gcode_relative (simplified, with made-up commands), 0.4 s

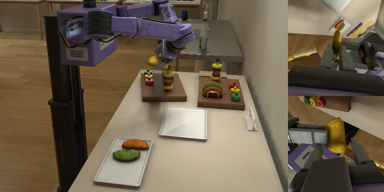R 412 -134 250, -56 49 -66, 14 -73 -67, 72. L 424 -90 244, -8 -82 -56, 56 -50 66, 20. Base. Camera 672 -1480 649, -21 90 -39, 97 23 1

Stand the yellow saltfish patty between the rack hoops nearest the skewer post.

T1 G91 G1 X3.4 Y-86.8 Z-16.9 A-6.5 B-6.9 C-0.2 S71.8
T2 G91 G1 X0.3 Y82.2 Z5.0 A13.1 B1.5 C-5.6 S18.7
